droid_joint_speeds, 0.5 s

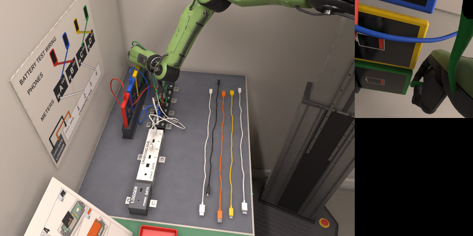R joints -52 63 73 -84 79, -31 -749 165, -85 -42 -32, 35 -90 24, 0, tips 11 40 105, 19 55 109, 7 45 62, -10 43 55. Torso joints 849. Base. Camera 786 -200 824, -62 -30 -73, -43 90 0

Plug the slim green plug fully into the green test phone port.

[0.00, 0.00, -0.01, 0.01, 0.01, 1.00, 0.000, 0.004, -0.001, 0.000, -0.002, -0.002, 0.000, 0.000, 0.000, 0.000, 0.000, 0.000, 0.000, 0.000, 0.000, 0.000]
